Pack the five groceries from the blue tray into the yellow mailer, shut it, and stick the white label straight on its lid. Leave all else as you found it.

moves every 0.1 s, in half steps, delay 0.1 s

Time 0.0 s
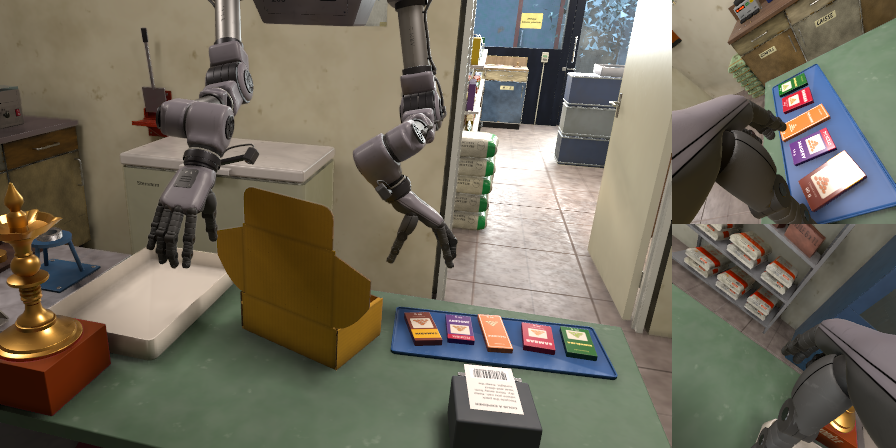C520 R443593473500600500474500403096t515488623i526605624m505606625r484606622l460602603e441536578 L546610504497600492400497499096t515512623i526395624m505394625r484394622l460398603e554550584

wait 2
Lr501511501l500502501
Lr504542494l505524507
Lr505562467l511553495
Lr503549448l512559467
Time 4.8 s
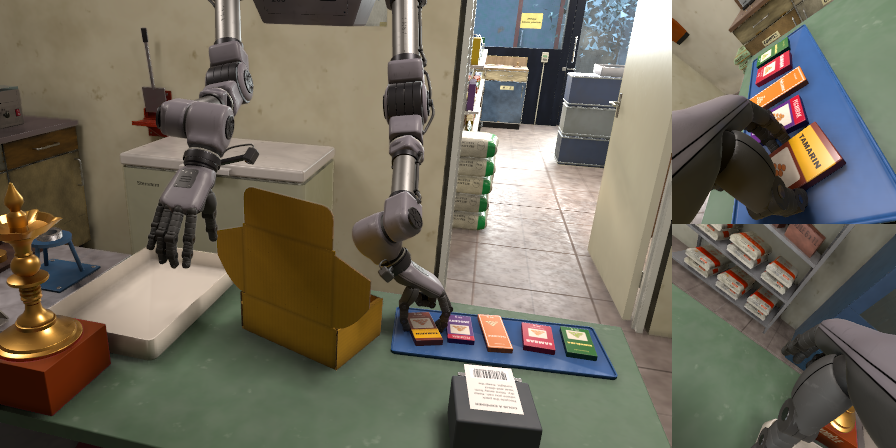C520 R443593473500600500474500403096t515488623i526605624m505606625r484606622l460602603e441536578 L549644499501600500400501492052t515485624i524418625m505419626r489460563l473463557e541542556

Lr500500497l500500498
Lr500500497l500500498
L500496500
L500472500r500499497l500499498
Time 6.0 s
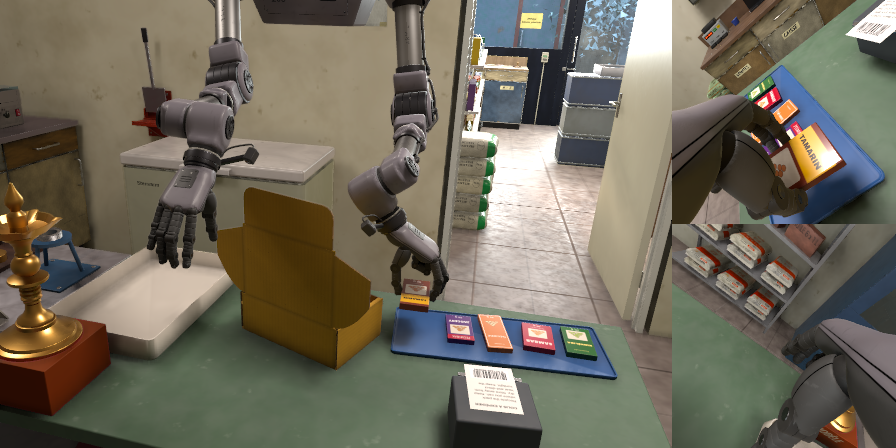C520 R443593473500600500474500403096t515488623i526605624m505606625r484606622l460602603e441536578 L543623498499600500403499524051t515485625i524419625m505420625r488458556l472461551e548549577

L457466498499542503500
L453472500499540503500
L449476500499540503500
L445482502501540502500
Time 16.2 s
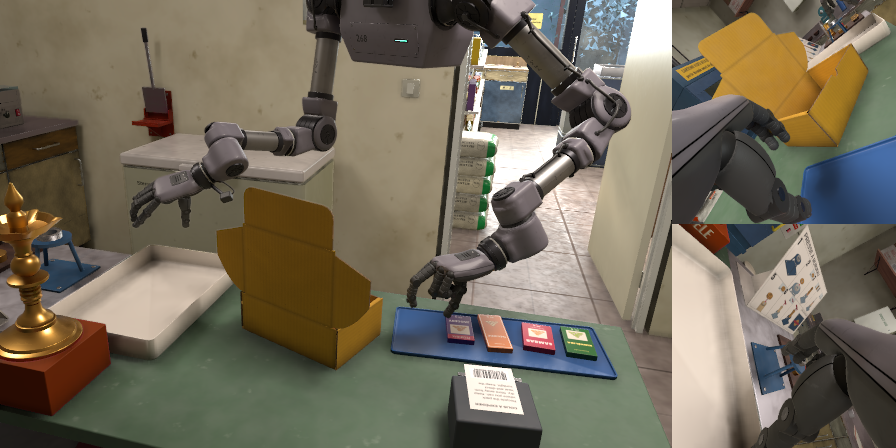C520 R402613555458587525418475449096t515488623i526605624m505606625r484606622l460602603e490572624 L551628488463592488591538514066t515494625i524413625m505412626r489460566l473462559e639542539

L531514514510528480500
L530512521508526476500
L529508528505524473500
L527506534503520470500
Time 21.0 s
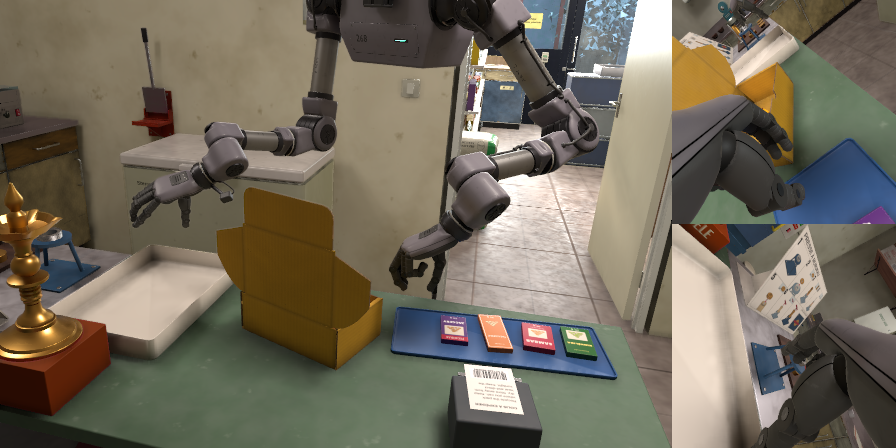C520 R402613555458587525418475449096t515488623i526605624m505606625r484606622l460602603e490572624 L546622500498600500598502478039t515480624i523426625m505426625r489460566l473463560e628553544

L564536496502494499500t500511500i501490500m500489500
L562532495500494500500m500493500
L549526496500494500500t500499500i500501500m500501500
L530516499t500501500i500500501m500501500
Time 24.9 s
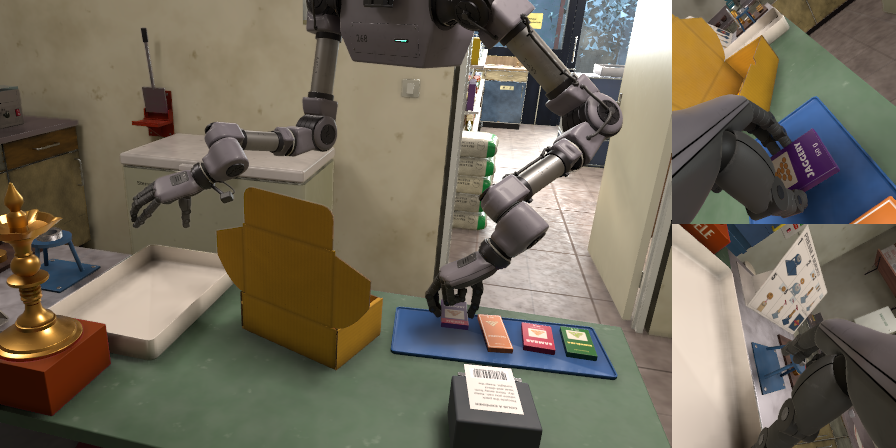C520 R402613555458587525418476449096t515488623i526605624m505606625r484606622l460602603e490572624 L563633499499600500598501482049t514486625i523423625m505422626r488459557l473462553e636545541

L404444508500510504500
L393454509500510504500r500499499l500499499
L390458511499508503500
L386462512499508503500
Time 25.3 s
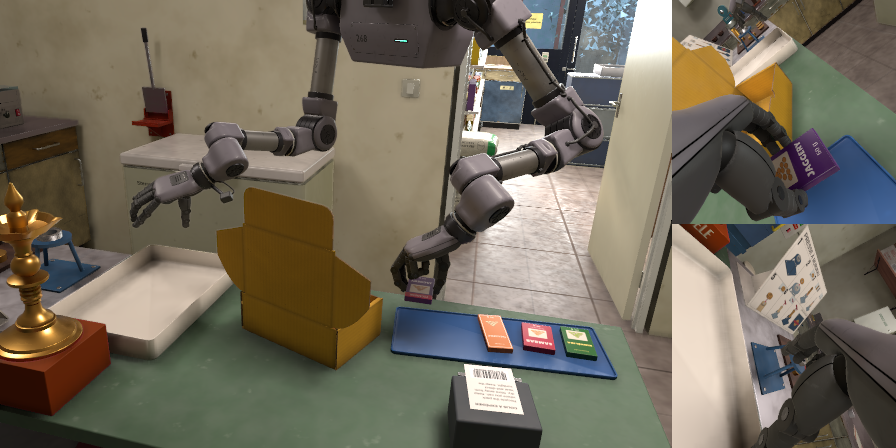C520 R402613555458587525418475449096t515488623i526605624m505606625r484606622l460602603e490572624 L543621500497600500597503476048t515486624i523422625m505422626r488458556l472460551e629553543

L388468512498508501500
L386472512498508501500
L386476512498508501500
L384480502499508498500
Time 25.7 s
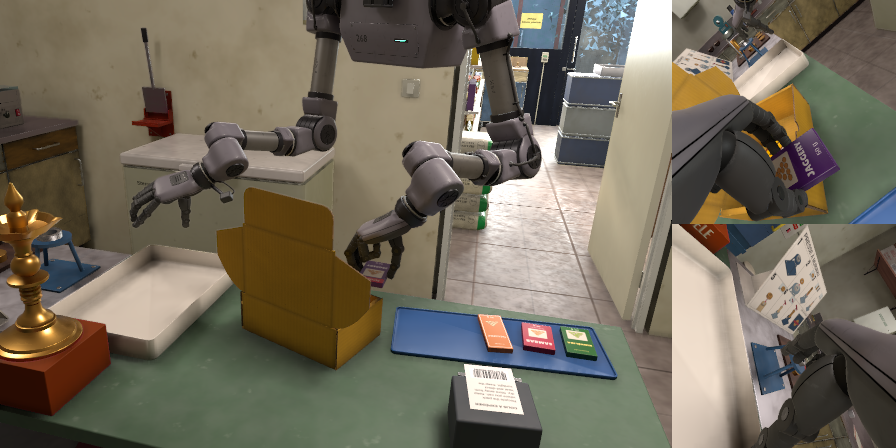C520 R402613555458587525418475449096t515488623i526605624m505606625r484606622l460602603e490572624 L520615503496600499595504470048t515486624i523422625m505422626r488457556l472460550e603569552

L388488489500506496500
L394508478502506495500
L414534477503506496500
L448566483
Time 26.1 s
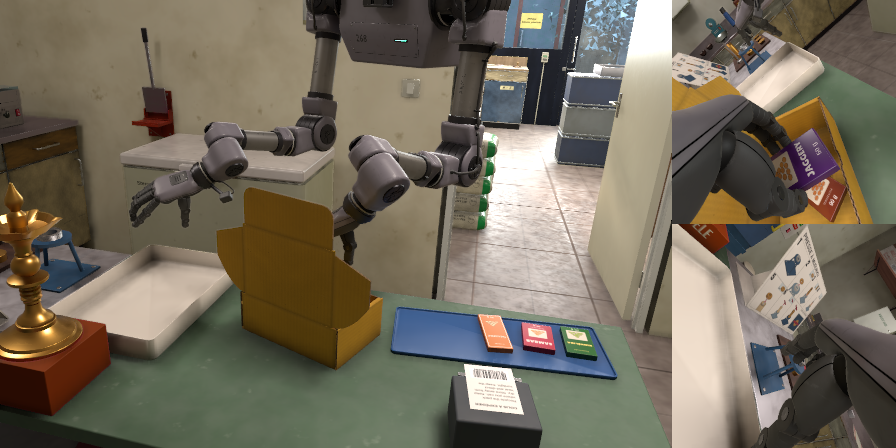C520 R402613555458587525418475449096t515488623i526605624m505606625r484606622l460602603e490572624 L498615501499600500594501466048t515486624i523422625m505422626r488457556l472460550e571573554

L481590493500500500500t500488499
L503600501
L504594500
L502570499
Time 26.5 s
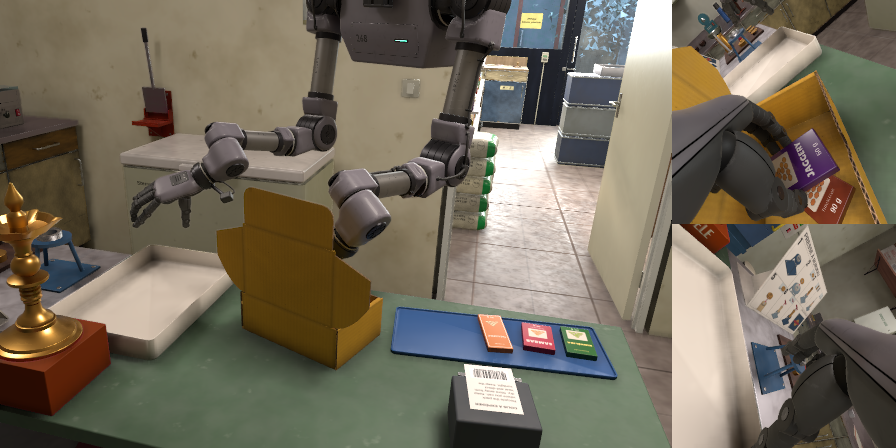C520 R402613555458587525418475449096t515488623i526605624m505606625r484606622l460602603e490572624 L493633499499600501594501465049t515486624i523423625m505422626r488457556l472460550e563572550

L502546499
L503524501
hold
L502500499
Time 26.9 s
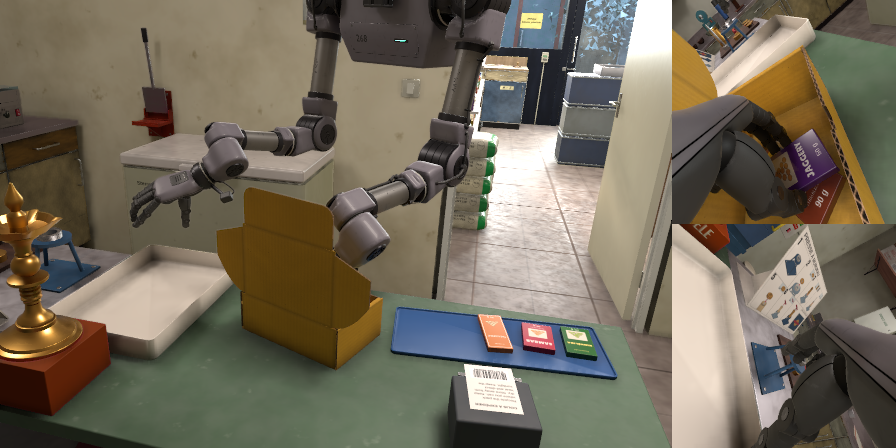C520 R402613555458587525418475449096t515488623i526605624m505606625r484606622l460602603e490572624 L493641499499600501594501465049t514486624i523423625m505422626r488457556l472460550e562572549

hold
Lt501490499i500504500m500504499
Lt500497500i500501500m500502500
L500500500t500501500i500499500m500499500
hold
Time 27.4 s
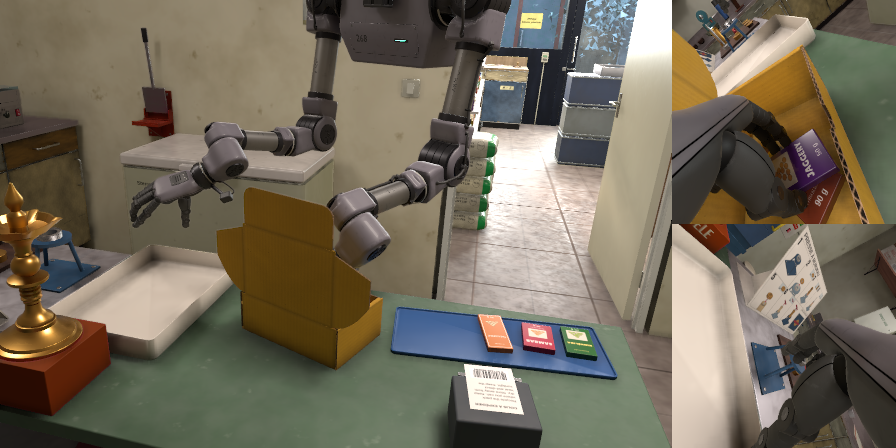C520 R402613555458587525418475449096t515488623i526605624m505606625r484606622l460602603e490572624 L494641499499600500594501465050t514487625i523422625m505422626r488457556l472460550e563572549

Lt500501500i500499500m500499500
Li500499500m500499500
Lt500503500i500497500m500497500
Lt500505500i501494500m500494500r500501503l500501503
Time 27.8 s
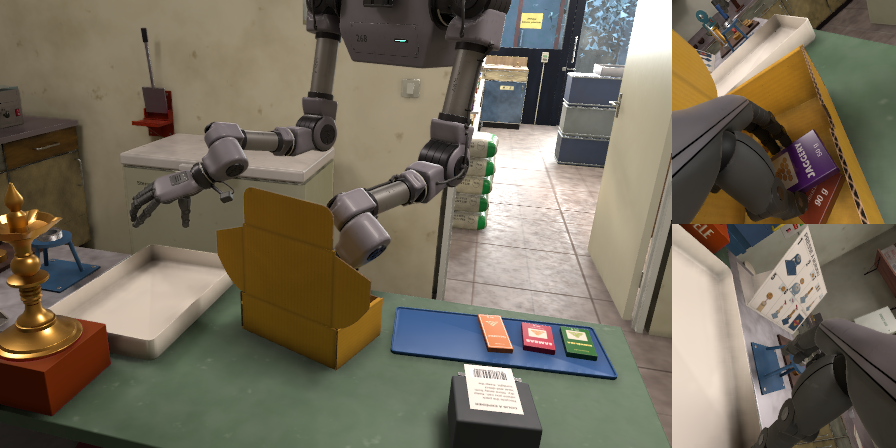C520 R402613555458587525418475449096t515488623i526605624m505606625r484606622l460602603e490572624 L494641499499600500594501465053t514488625i523421625m505420626r488457556l472460550e563572549

Lt501503500r500502506l501502505
Lr500503507l500502506
L500494500r500501505l500501505
L500468500r500500504l500500504
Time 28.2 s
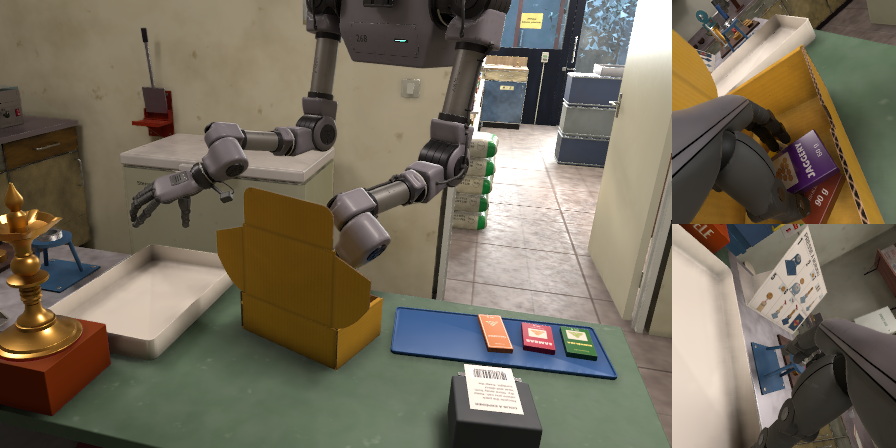C520 R402613555458587525418475449096t515488623i526605624m505606625r484606622l460602603e490572624 L494641499499600500594501465062t515492625i524415625m505415626r489460562l473462556e563572549

L500438500
L500416500r500500502
L503406501t500502500i500498500m500498500
L518410505
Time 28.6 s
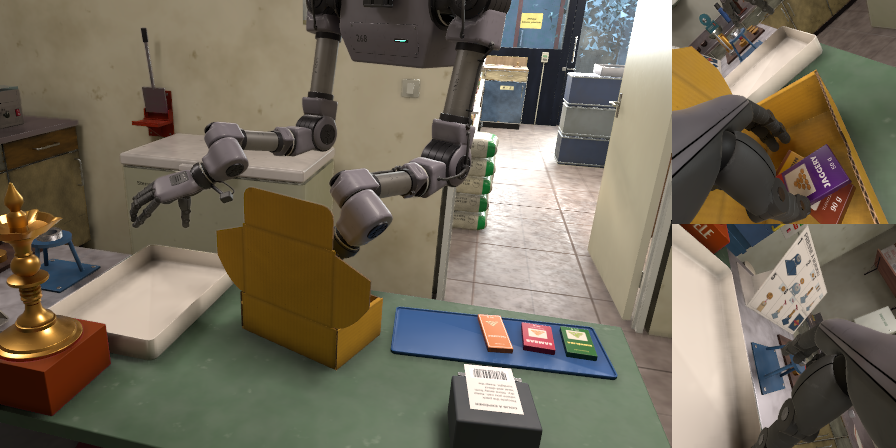C520 R402613555458587525418476449096t515488623i526605624m505606625r484606622l460602603e490572624 L494628499499600500594501465062t515492625i524415625m505415626r489460566l473462559e564572551

L536422511500498500500t500501500
L569456520499494503500
L594488524500492504500
L610510516502494504500
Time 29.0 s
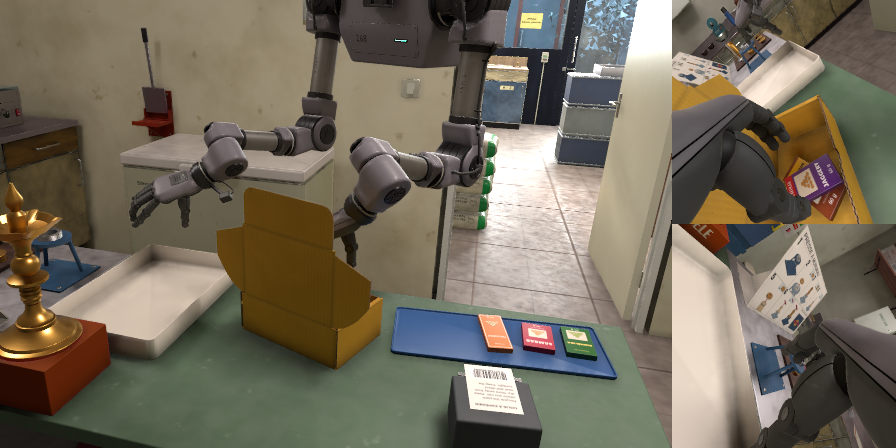C520 R402613555458587525418475449096t515488623i526605624m505606625r484606622l460602603e490572624 L503614502497600499595502468065t515493625i524413625m505413626r489460566l473462559e572573554

L610516503504494503500
L608520490504492500500
L607524487504490500500
L607526487503492501500
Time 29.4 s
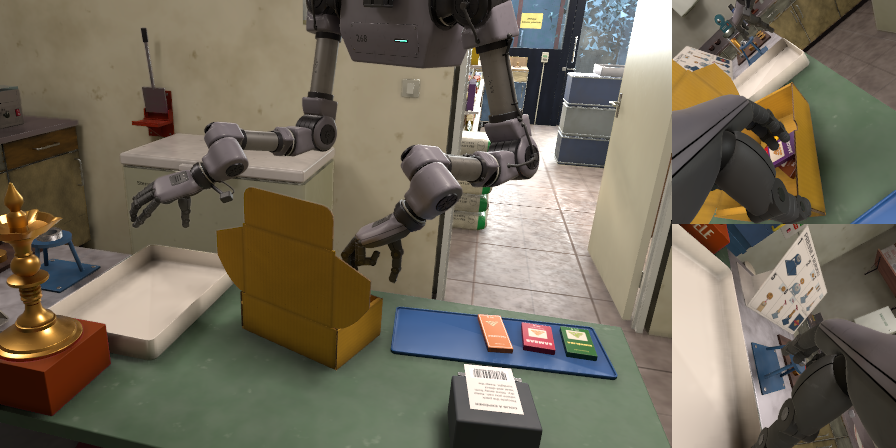C520 R402613555458587525418476449096t515488623i526605624m505606625r484606622l460602603e489572624 L526618502496600501596504473065t515493625i524413625m505413626r489460566l473462559e602569552

L607526487503492501500
L606526489503492501500
L608528488503492501500
L606526489502492499500
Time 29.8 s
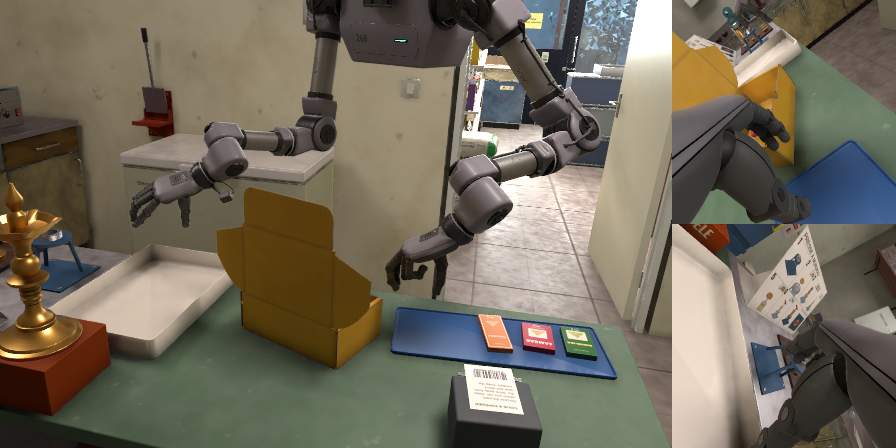C520 R402613555458587525418476449096t515488623i526605624m505606625r484606622l460602603e489572624 L548623500495600502598505479065t515493625i524413625m505413626r489460566l473462559e628553543

L606526489502490499500
L605524492499488498500
L607524496498486496500
L590518499497488495500
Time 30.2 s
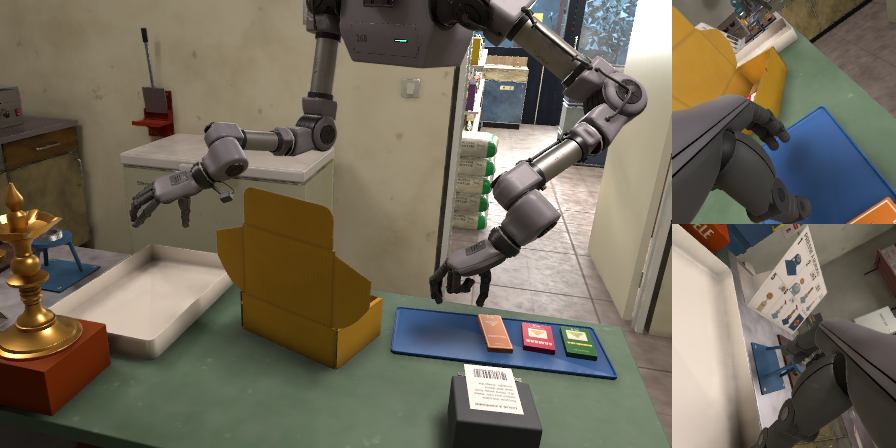C520 R402613555458587525418476449096t515488623i526605624m505606625r484606622l460602603e489572624 L570628498496600502599504486065t515493625i524413625m505413626r489460566l473462559e643534534

L566514499496492495500
L536508501496496495500
L513502500
hold
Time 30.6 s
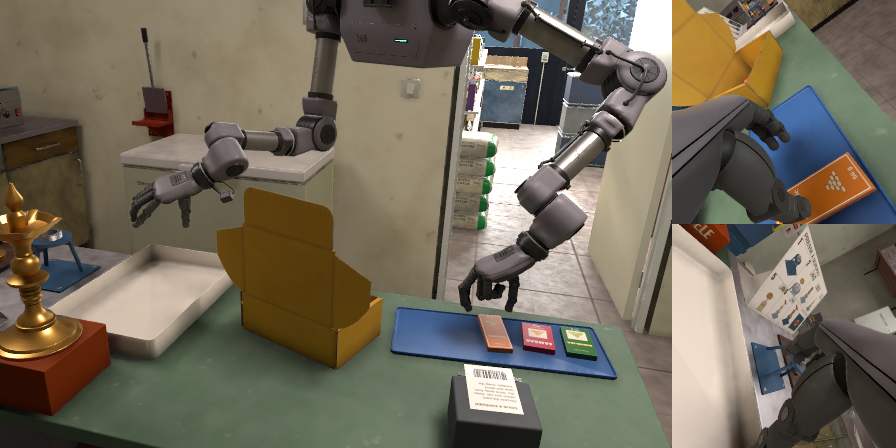C520 R402613555458587525418476449096t515488623i526605624m505606625r484606622l460602603e490572624 L581631498499600500600501492065t515493625i524413625m505413626r489460566l473462559e647523529

hold
L513524498t500499500i500502500m500502500
L527546496t500498500i500501500
L528554498t500493500i500503500m500504499r500500498l500500499
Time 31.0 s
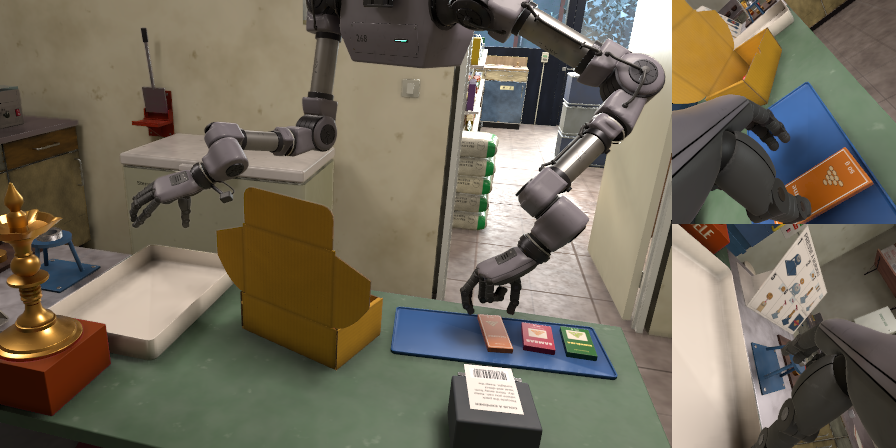C520 R402613555458587525418475449096t515488623i526605624m505606625r484606622l460602603e490572624 L583634497499600500600500491064t515493625i524414625m505414626r489460566l473462559e647524530

L516546497t500498500i500501500m500501500r500501500l500500501
L506540499500500500500t500497500i500503500m500502500r500501500l500501500
L503532501t500502500i500501500m500499500r500500501l500500501
L502520499i500499500
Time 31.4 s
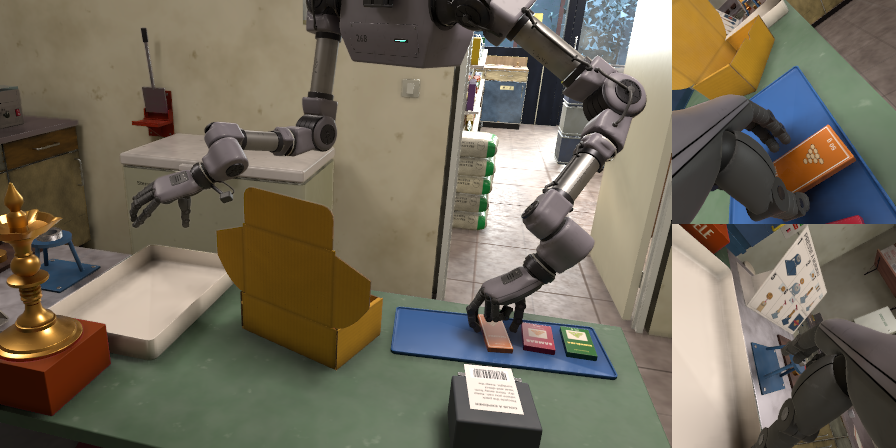C520 R402613555458587525418475449096t515488623i526605624m505606625r484606622l460602603e490572624 L586643497499600500600501491057t515489625i524416625m505416625r489461566l473463559e643534536

Li500499500m500499500
L500500500
hold
hold
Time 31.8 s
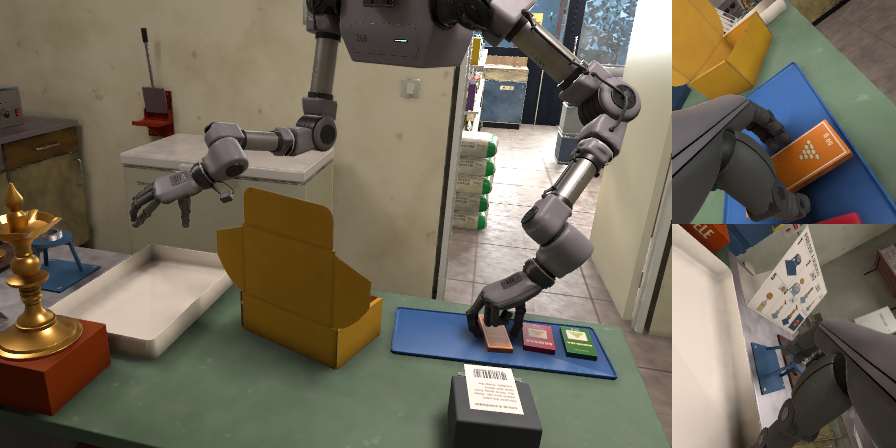C520 R402613555458587525418475449096t515488623i526605624m505606625r484606622l460602603e490572624 L586645497499600500600501491060t515490625i524416625m505415625r489460566l473462560e642537537

Lt500499500i500502500m500502500
Lt500495500i500505500m500505500
Lt500492500i499508500m500508500
Lt500490500i499510500m500510500
Lt500499500i500501500m500501500
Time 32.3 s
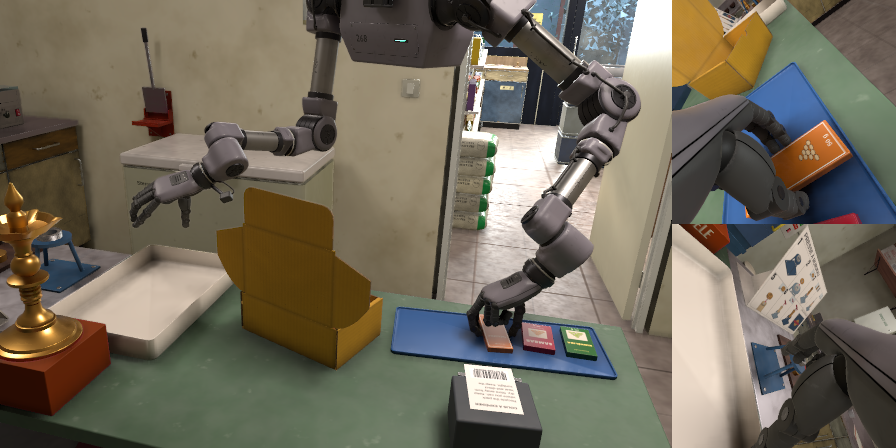C520 R402613555458587525418475449096t515488623i526605624m505606625r484606622l460602603e490572624 L586645497499600500600501491051t515486625i523420625m505420625r489460566l473462560e642537537

Lt500496499i500501499m500501499r500500499l500500499
Lt500491498i500503499m500503498r500500497l500500497
Lt501489498i500505499m500505498
Lm500505499r500500497l500500497
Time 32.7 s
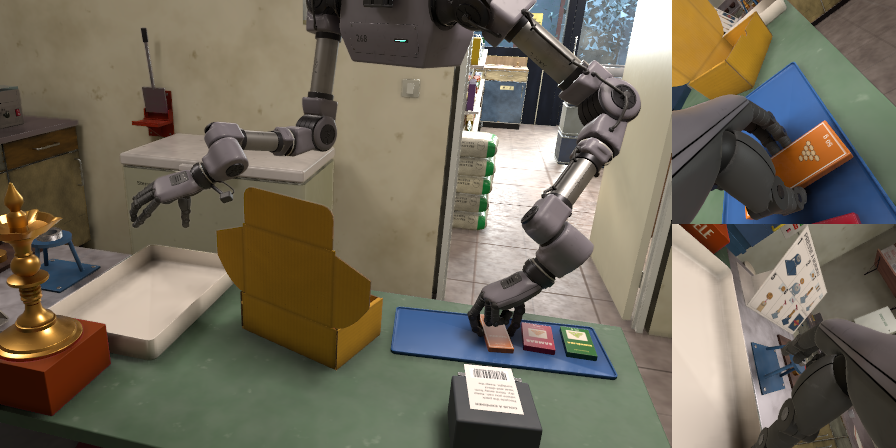C520 R402613555458587525418475449096t515488623i526605624m505606625r484606622l460602603e490572624 L586645497499600500600501491045t515483624i523423625m505423625r489460564l473462558e642537537

Lt501490499i499507500m500506499r500500497l500500498
Ll500500498
Lr500500497l500500498
hold
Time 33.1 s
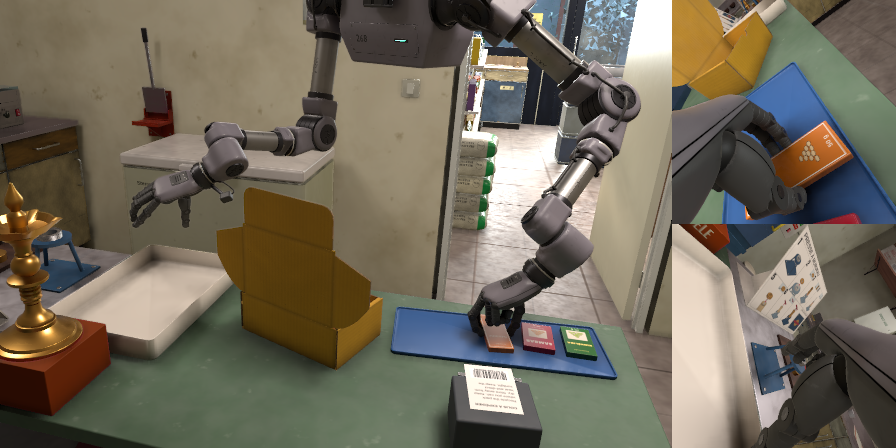C520 R402613555458587525418475449096t515488623i526605624m505606625r484606622l460602603e490572624 L586645497499600500600501491044t515483624i523424626m505424625r489460561l473462555e642537537

L500494500t501489498i500505499r500499497l500499498
L501472497
L498446496
L480428496503506501500r500499499l500499498
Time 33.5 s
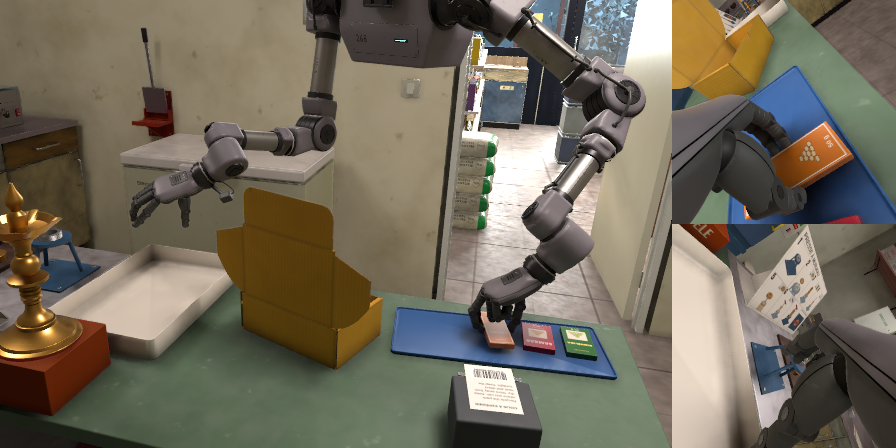C520 R402613555458587525418475449096t515488623i526605624m505606625r484606622l460602603e490572624 L586641497499600500600501492044t515483624i523424625m505424625r488459557l473461553e643535536

L456424497504512503500
L427440495504520505500
L405456497507524505500r500499499l500499499
L394468502504522505500
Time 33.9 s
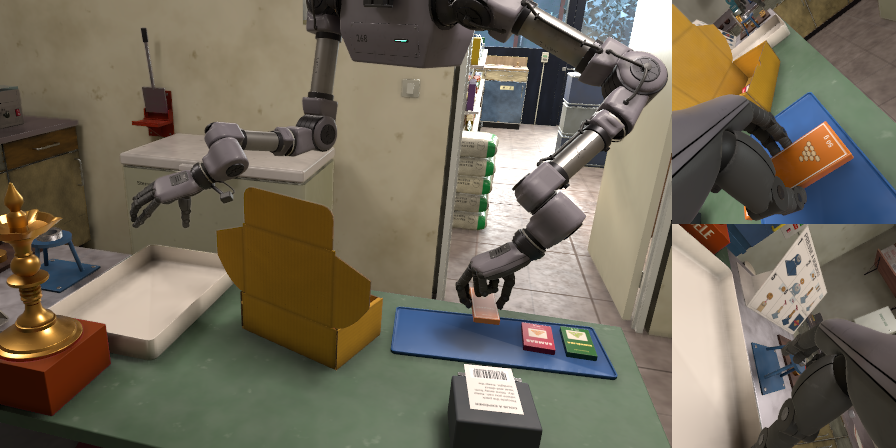C520 R402613555458587525418475449096t515488623i526605624m505606625r484606622l460602603e490572624 L576627496498600503598503481044t515483624i523424625m505424625r488458557l472460551e646524526

L392472505502518504500
L389474509499516503500
L390476511499516503500
L390476511498516501500
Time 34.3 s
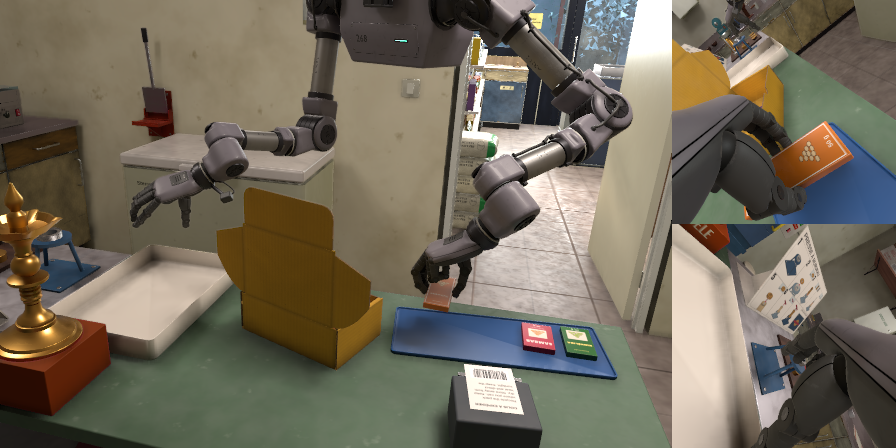C520 R402613555458587525418475449096t515488623i526605624m505606625r484606622l460602603e490572624 L553622497496600504595505468044t515483624i523424625m505424625r488457556l472460551e636542532

L391476512498514501500
L390476515497514499500
L391476517498516496500
L392480514498516496500
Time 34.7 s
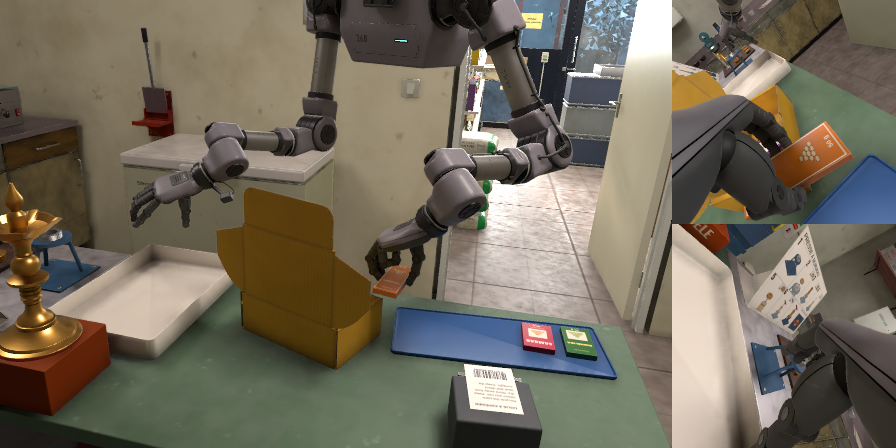C520 R402613555458587525418475449096t515488623i526605624m505606625r484606622l460602603e490572624 L531617500496600503591504458044t515483624i523424625m505424625r488457556l472460551e614562541

L390482511499514498500
L390482502499514498500
L393486489497514499500
L394500478497516499500
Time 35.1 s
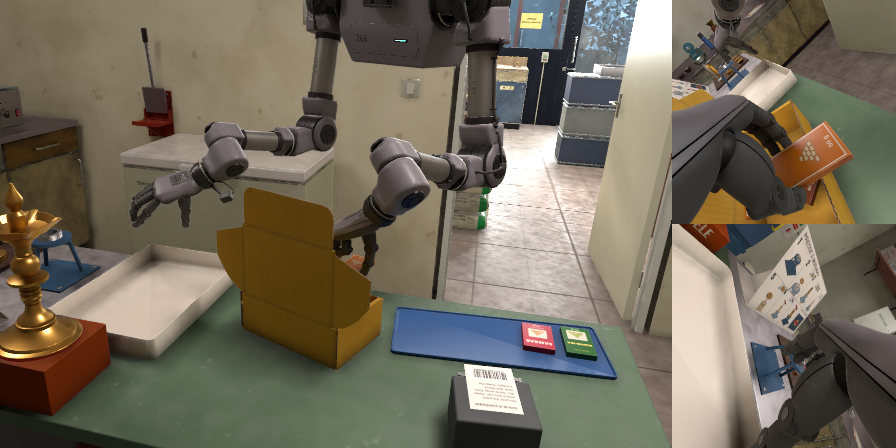C520 R402613555458587525418475449096t515488623i526605624m505606625r484606622l460602603e490572624 L508613502498600503586503449044t515483624i523424625m505424625r488457556l472460551e583572547

L406522476497514499500
L439556485497510499500
L480584496
L501596502
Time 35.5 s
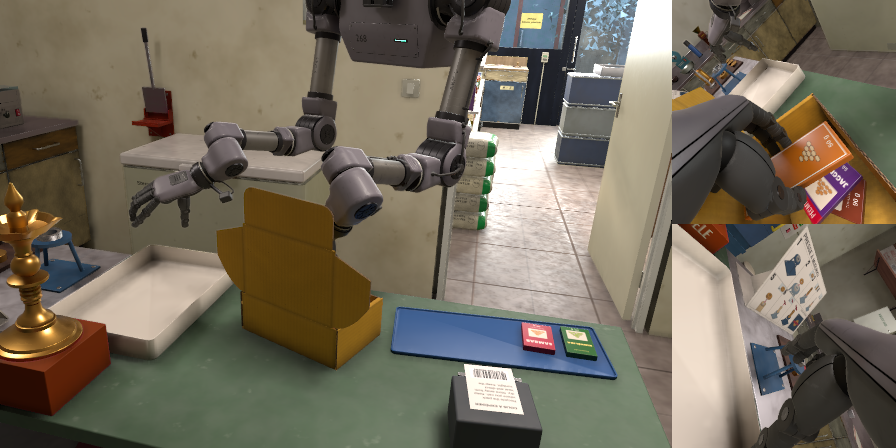C520 R402613555458587525418475449096t515488623i526605624m505606625r484606622l460602603e490572624 L492620498499600501581501442044t515483624i523424625m505424625r488457556l472460551e559570543

L504588500
L502566499
L502542499
L502522499
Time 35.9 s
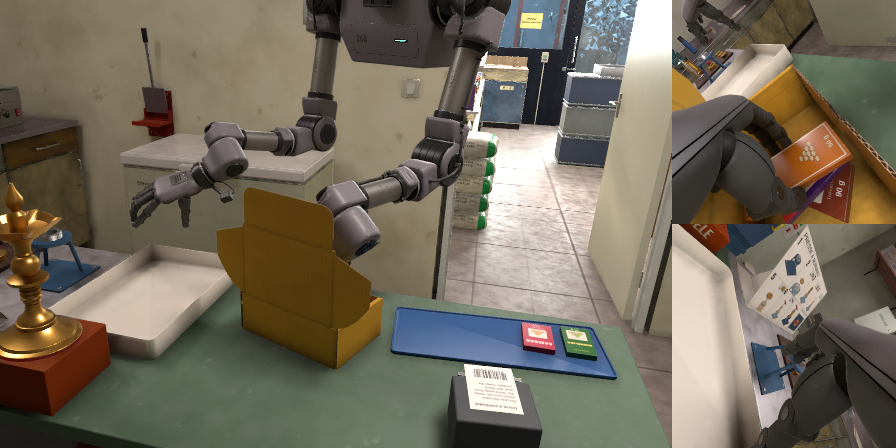C520 R402613555458587525418475449096t515488623i526605624m505606625r484606622l460602603e490572624 L492636498499600501581501442044t515483624i523424625m505424625r488457556l472460551e558570542

hold
hold
hold
Lt500492499i500504499m500504499
Lt500497500i500501500m500501500
